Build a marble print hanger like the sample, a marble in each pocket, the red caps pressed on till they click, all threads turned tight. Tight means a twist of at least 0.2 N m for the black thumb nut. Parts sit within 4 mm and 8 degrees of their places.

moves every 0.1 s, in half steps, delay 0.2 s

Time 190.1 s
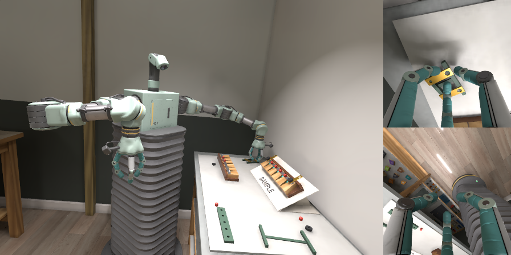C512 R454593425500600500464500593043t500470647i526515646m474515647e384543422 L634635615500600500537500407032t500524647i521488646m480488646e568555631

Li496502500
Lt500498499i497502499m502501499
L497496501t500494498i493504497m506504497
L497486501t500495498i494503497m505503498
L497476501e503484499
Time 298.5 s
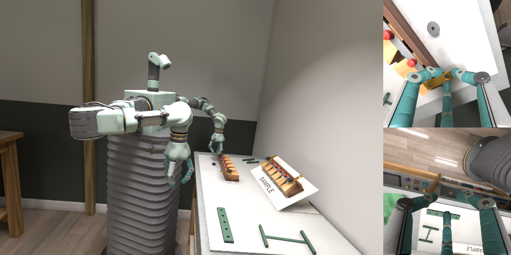C512 R495593425500600500526500596044t500470647i526515647m474515647e430541399 L557626608499600500400499500021t500518646i516490646m484491646e525545667

L497510501
hold
hold
hold
Lt500499499i494502497m506501498
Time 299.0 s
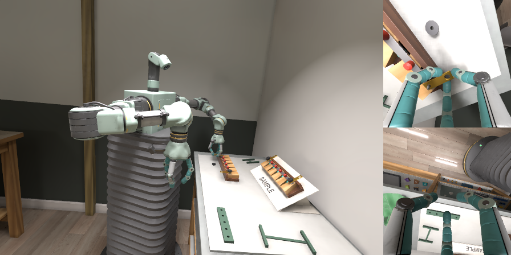C512 R495593425500600500526500596044t500470647i526515647m474515647e430541399 L557628608499600500400499500021t500518646i516490646m484491646e526546667

Lt500499500i497501499m503501499
Lt500501500i501500500m499500500
Lt500502500i502499500m498499500
Lt500503500i502499500m498499500
hold
hold
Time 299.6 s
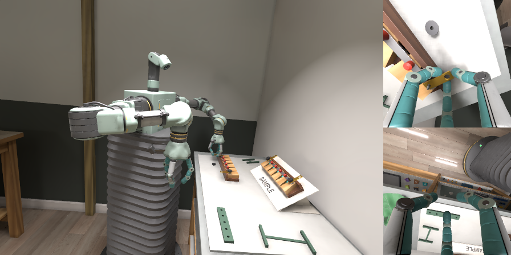C512 R495593425500600500526500596044t500470647i526515647m474515647e430541399 L557628608499600500400499500024t500519646i517490646m483490646e526546667

L499478497500496500500t500502500i501499500m499499500
L498452492500488500500
L495446482500462500500t500502501i501499501m498499501
L491462473500432500500t500503501i503498501m497498501e515490491
L490482465500406500500t500503501m497498501e526494481
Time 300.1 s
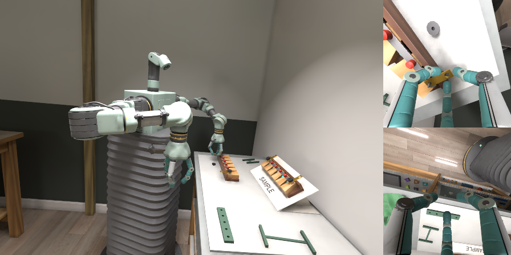C512 R495593425500600500526500596044t500470647i526515647m474515647e430541399 L557626608499600500400499498028t500522646i519489646m481489646e525546667

L489494462500394500500
L490498460500390500500
L489500462500390500500i501500500m499500500
L489500462500390500500
L489502462500390500500
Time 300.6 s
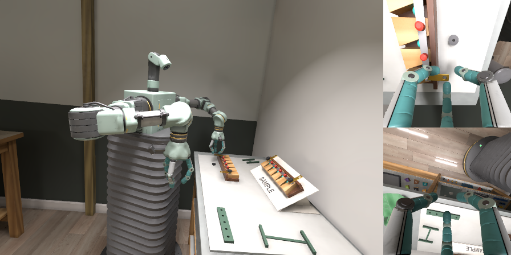C512 R495593424500600500526500596044t500470647i526515647m474515647e430541399 L556621601499600500420499440035t500525647i522487647m478487647e529545664

L490502460500390500500
L490502460500390500500
L489504462500388500500
L491506463500390500500
L490512467500402500500
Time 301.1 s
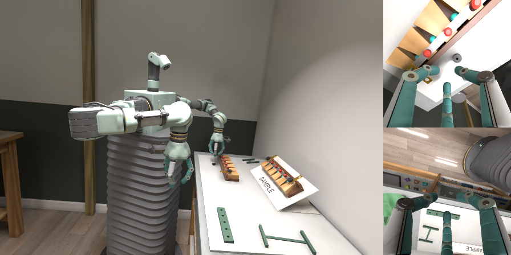C512 R495593425500600500526500596044t500470647i526515647m474515647e430541399 L554622591499600500494500400036t500525647i522487647m478487647e536549658

L491518473500424500500
L494518484501450498500e516516479
L495514492e510508488
Le506500494
hold
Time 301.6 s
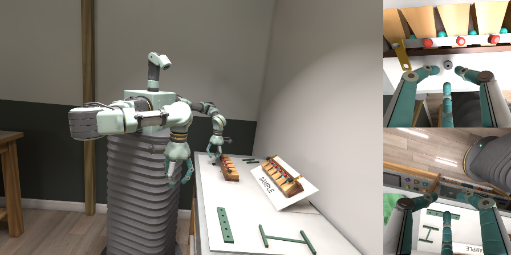C512 R495593424500600500526500596044t500470647i526515647m474515647e430541399 L552625585500600500550500414036t500525647i522487647m478487647e540553653

hold
hold
L499528502
L499554502
L497566501499500502500
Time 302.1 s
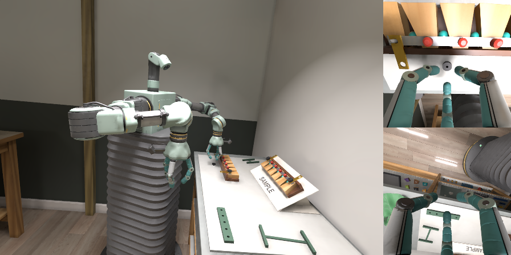C512 R495593424500600500526500596044t500470647i526515647m474515647e430541399 L552627585500600500552500415036t500525647i522487647m478487647e540553653

L497556501t500495500i496502500m504502500
L497534501t500494500i495503500m505503500
Lt500494500
Lt500494500i495503500m505503500
Lt500494500i495503500m505503500
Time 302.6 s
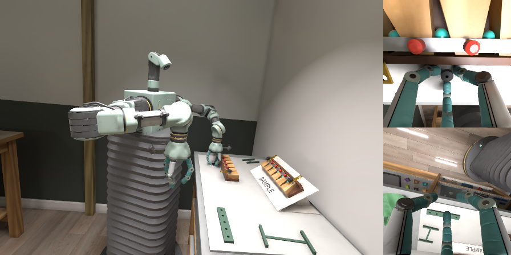C512 R495593424500600500526500596044t500470647i526515647m474515647e430541399 L552637585499600500552500415028t500521647i519489647m481489647e540558652

Lt500494500m505503500
Lt500498499i498501499m502501499
L497502501t500494497i491505496m508505496
Lt500490494i485509492m514509492
Lt500486493i480512489m518511489
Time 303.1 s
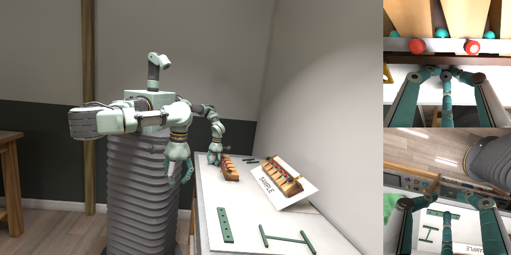C512 R495593424500600500526500596044t500470647i526515647m474515647e430541399 L552637585500600500552500415023t500517648i519489648m484490648e540558652

L497498501i481511490m517510490
L497490501t500488494i482510491
L497480501m515509491
L497466501i482510490
L497460501
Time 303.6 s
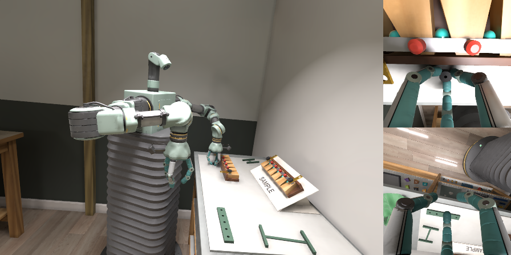C512 R495593424500600500526500596044t500470647i526515647m474515647e430541399 L552636585499600500552500415019t500515646i518490647m486491646e540558652

L497468501
hold
hold
hold
hold
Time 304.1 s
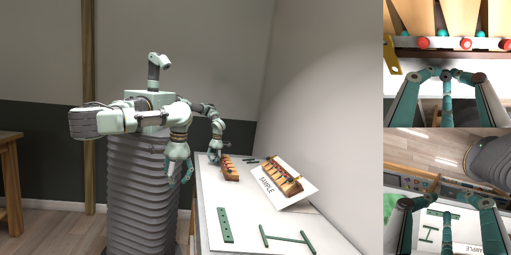C512 R495593424500600500526500596044t500470647i526515647m474515647e430541399 L552631585499600500552500415019t500515646i518490647m486492646e540555653

R516498534t500505500i495498500m505497500 L503484507500468500500
R536498569501500498500 L507470512501434498500
R558504609502500497500t500505500i495498500 L512462518501404498500
R571512629503502495500t500505500i495497500m505497500e638506511 L515466521500392500500
R577520643503502495500t500505500i496497500m505497500e656512520 L517472525500388500500
R579522646503502495500t500505500i496497500e665514533 L519474529500386500500
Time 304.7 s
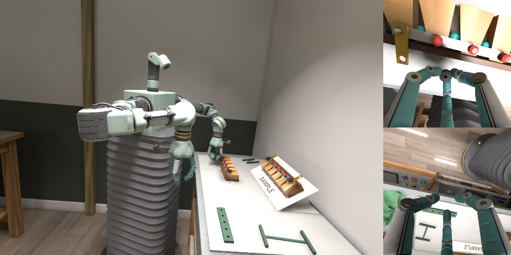C512 R500593433501600501526499596034t500475647i522513647m478513647e439541398 L553627586500600500575500433019t500515646i518490647m486492646e539555654

R579522646504500493500t500505500i495497500m505497500 L521478530500386500500
R579522646504500493500t500505500i495497500m505497500 L521480530500384500500e486496515
R579520646504502493500t500505500i495497500m505497500 L520480532500384500500
R579522646504502493500t500505500i495497500m505497500 L523482531503384499500m516508492
R578522645t500505500i495497500m505497500 L523484531502384501500
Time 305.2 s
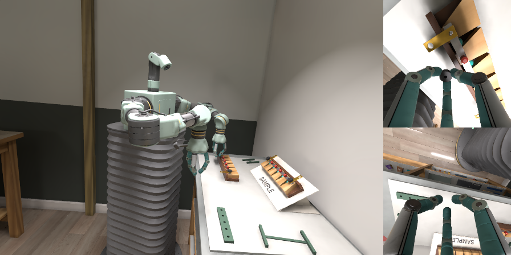C512 R517598463504600502527497596020t500482647i516509647m484509647e472544406 L558623592500600500600500509019t500515646i518490647m486492646e535554658

R578522645504502493500t500505500i495497500m505497500 L523484531502386501500
R579522644t500505500i495497500m505497500 L523484531500386500500
R579522644504502493500t500505500i495497499m505497499 L523484531500386500500
R577522643503500492500t500505500i495497499m505497499 L523484531500384500500
R577522643503500492500i497499499m503499499 L523484531500384500500
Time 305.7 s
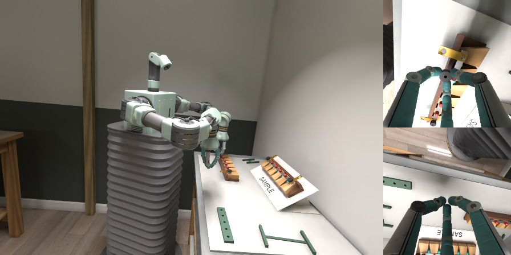C512 R534603494507600504528494596004t500490647i509505647m491505647e502550427 L563619599499600500560500580019t500515646i518490647m486491646e531554661

R577522643504500493500t500504498i494497497m506497497 L521484530500384500500
R577524643504502493500t500504498i493496497m507496497 L521486530500388500500
R577522643504502493500 L519494526500408500500e495496504
R578522641503502492500t500504498i494496497 L516502523500432500500
R578522641 L510506514500462500500
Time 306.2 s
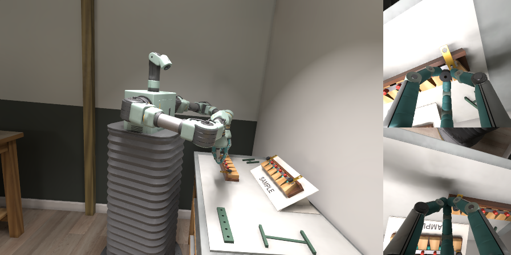C512 R551609525511599507528491595000t500493647i507504647m494504647e520555455 L568617606499600499480500598019t500515646i518490647m486491646e528554664

R577524638504502493500 L503504507500482500500
R571524627504500493500
R560526610504500493500 L497498498
R543528580
R528530552
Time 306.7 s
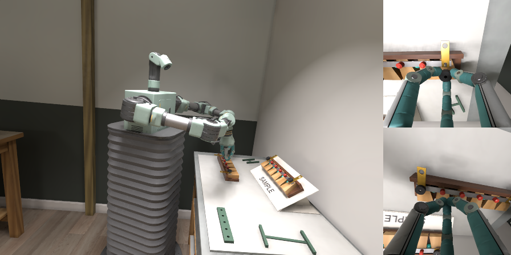C512 R568614555515599508529488595000t500492647i506504648m494504648e526558487 L571618609499600499451500587019t500515646i518490647m486491646e527553664

R515524524
R506514509
hold
hold
R497498498
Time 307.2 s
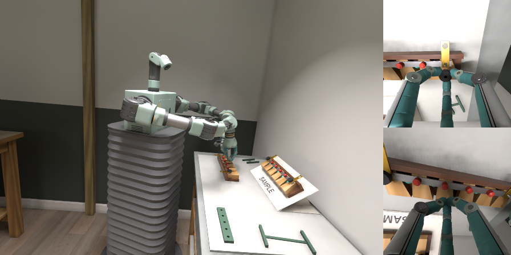C512 R575620567516598509529486595000t500492647i506504648m494504648e525561503 L571618609499600499451500587019t500515646i518490647m486491646e528553664

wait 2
Rm506496496 Lt501488494i481509490
hold
R495496497
R493496496 L495496497
hold
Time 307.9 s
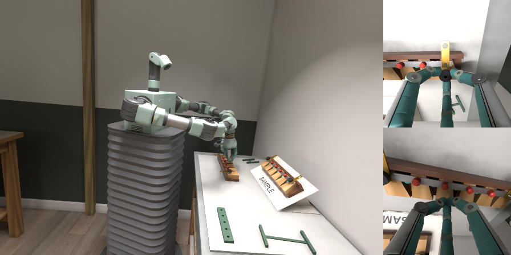C512 R575621567517598509529486595000t500492647i506503648m494503647e525561503 L571618609499600499451500587019t500515646i517490647m486491646e528553664

hold
R497496498
Rm505497497
L498498499
R497502498501502498500
R499514497
R499524494 Lt501489495m516508491
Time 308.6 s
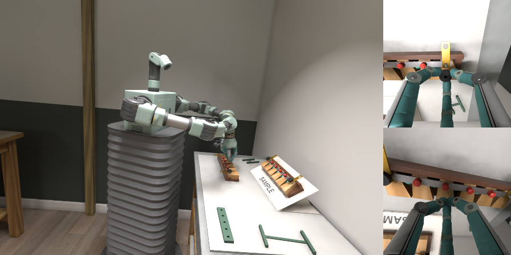C512 R575621566517598509529486595000t500492647i506503648m493503647e525561502 L571618609499600499451500587019t500515646i517489647m486491647e528553664

R499528494
R497524498
R498520499
R497516501t500504498i495497497 Lt501489494i481510490
R497516498 Lt501489494
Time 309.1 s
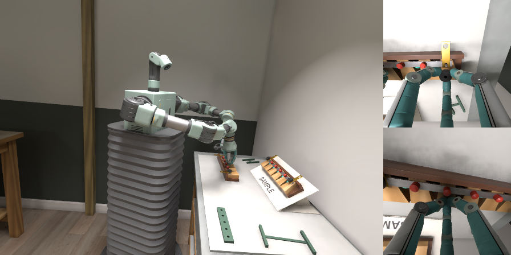C512 R575626566517598510530486594000t500492647i506503648m493503647e524565502 L571618609499600499451500587019t500515646i517489647m486491646e528553664

R497516498 Lt501489494
R497518498t500512492i484490488m517490488 Lt501489495
Rt500522485i472483475m529483475
Rt500527480i466479467m535480466
Rt500527481
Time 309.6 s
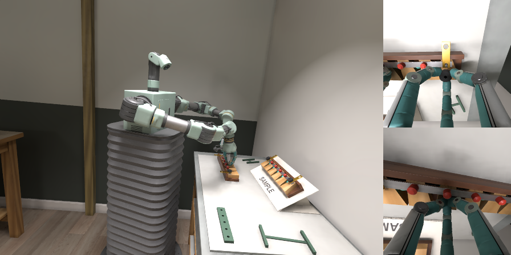C512 R575627566518598510529485594000t500494646i505504646m494503647e524565503 L570618609499600499451500587019t500515646i517490647m486491646e528553664

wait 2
L498498499
R497514498 L496502500498500499500
L493508500t501489495
R497516498 L492510502t501489495
L492510502498500499500t501489495
L493510500t501489495
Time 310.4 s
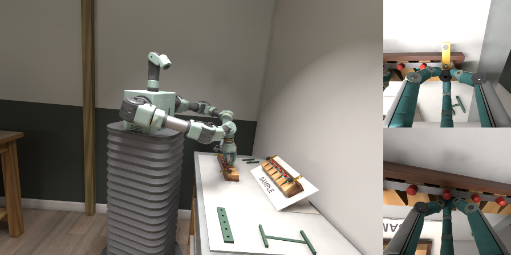C512 R575628566518598510530485594000t500495645i504504646m495503646e524566503 L570619609499600498451501587019t500515646i517490647m486491646e527554665

L494512501t501489495
L497512501498500499500t501489495
L499512502t501489495
L500512500t501489495
L498512499t501489495
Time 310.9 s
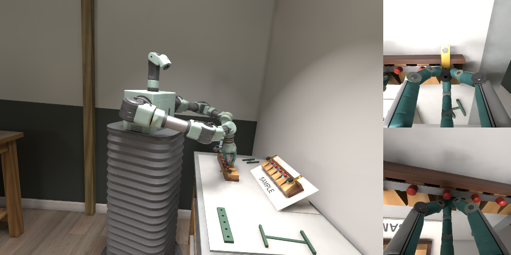C512 R575628566518598510529485594000t500495645i504504646m495503646e524566503 L569622609500600497451502587019t500515646i517490647m486491646e526554665

L498514499t501489495
L498514499t501489495
L498512499t501489495
Lt501489495
L498498499t501489495m515508492
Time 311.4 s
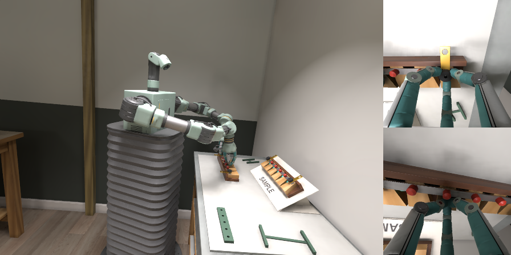C512 R575628566518598510529485594000t500495645i504504646m495503646e524566503 L569625609500600497451503587019t500515646i517490647m486491646e526555665

Lt501489495
Lt501489495
Lt502489495
Lt502489495
Lt502489495
L500498500500510500500t502486493i476513486m519510489
L501498498500550500500t502484491i473515483m522512486
L501498498500594500500t502483491i473515482
L502498497501628498500t502483491m523511485
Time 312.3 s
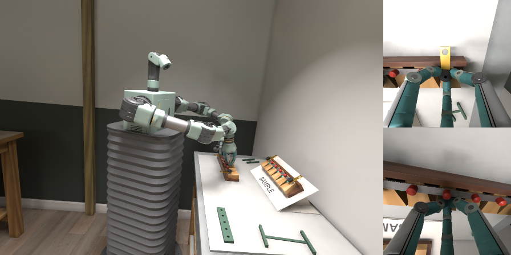C512 R575628566518598510529485594000t500495645i504504646m495503646e524566503 L569625609500600497454503589019t500515646i517490647m486492646e526555665

L502500497501642498500t502483492i474515483
L503498495500646500500t502483491
L502498494500646500500t502483492m523511486
L500498496500646500500t502483491
L499500494498646499500t502483491m523510486
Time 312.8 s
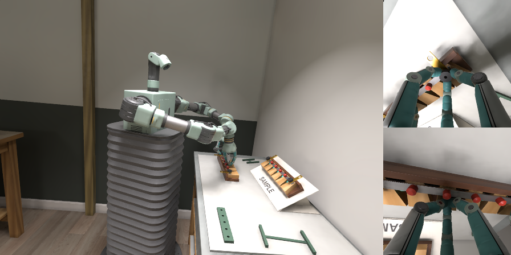C512 R575628566518598510529485594000t500495645i504504646m495503646e524566503 L569625608498600498542502591018t500515646i517489646m486492646e528555664

L499498494500646500500t502483491i475515483
L496498495500646500500t502483491e512486493
L496498495500646500500t502483491
L495498497500644500500t502483491
L495500497498644499500t502483491
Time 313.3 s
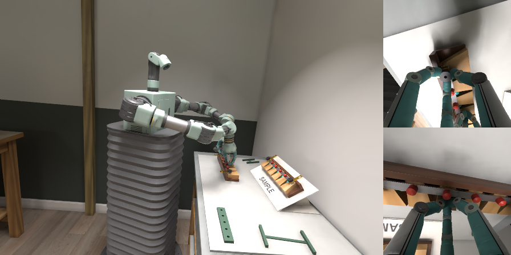C512 R575628566518598510529485594000t500495645i504504646m495503646e524566503 L569625608497600501598502518018t500515646i517490646m486492646e530553663

L494500498498646499500t502483491
L494498498500646500500t502483491
L494498501500646500500t502483491
L494500501500646500500t502483491i474515483
L494500501500646500500t502484491
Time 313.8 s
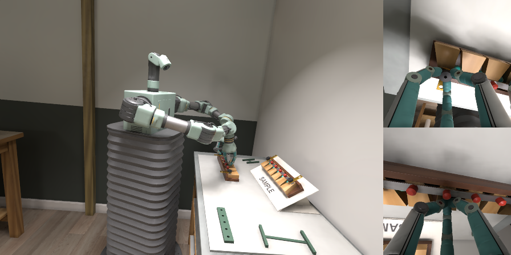C512 R575628566518598510529485594000t500495645i504504646m495503646e524566503 L569625607499600502565502424018t500515646i517490646m486491646e530551663

L496500502500646500500t502483491
L496498502500646500500t502483491
L498498503500646500500t502484491e497484505
L498498503500644500500t502484491
L500500504500644500500t502484491
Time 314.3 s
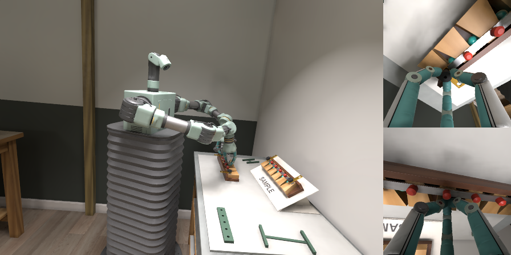C512 R575628566518598510529485594000t500495645i504504646m495503646e524566503 L568625608501600502466502406018t500514646i517490646m486491646e529550664

L500498504500646500500t502484491
L502498504500646500500t502484491
L502496504500636500500t501488494i481511489m516508491
L502496501500594500500t500497499i494503498m505502498
L500496500500550500500t500501500i500499500m499500500
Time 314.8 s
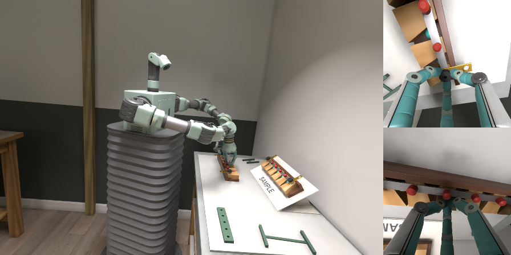C512 R575628566518598510529485594000t500495645i504504646m495503646e524566503 L568625609502600499401502483018t500515646i517490646m486491646e528547665

Lt500502500i502499500m498499500
Lt500503500i503499500m498498500
Lt500505499i503498499m497497499
Lt500506500i504498500m496497500
Lt500505500i502499500
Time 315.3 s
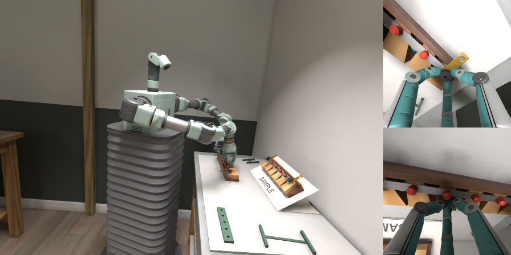C512 R575628566518598510529485594000t500495645i504504646m495503646e524566503 L568625609501600498403502525024t500517646i520488647m483490647e528547665

Li500501500
Lt500502500i499501500
L498498499500488500500m499500500
L498498499500446500500
L498496499500398500500
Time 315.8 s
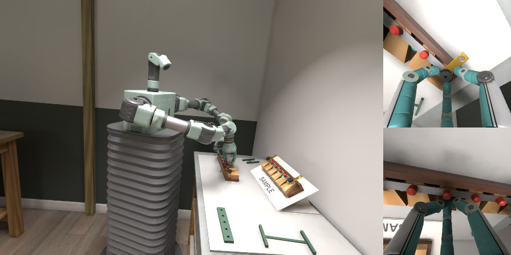C512 R575628566518598510529485594000t500495645i504504646m495503646e524566503 L568625609501600499403502524033t500524646i522487647m480488646e528547665

L501496498500364500500
L501498498500352500500
L501498498500348500500
L499500497499346502500e506506494
L499498497499346502500
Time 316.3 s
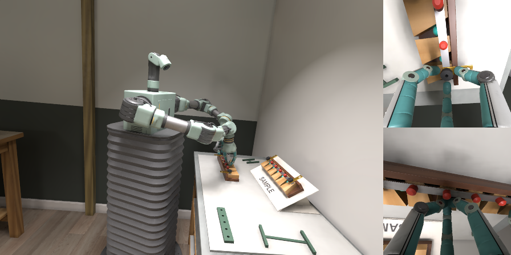C512 R575628566518598510529485594000t500495645i504504646m495503646e524566503 L568625609502600500414502449033t500525646i521488647m479488646e528548665

L501498498499346502500
L500500500500346500500
L500500500500346500500
L498498499500346500500
L498498499500346500500
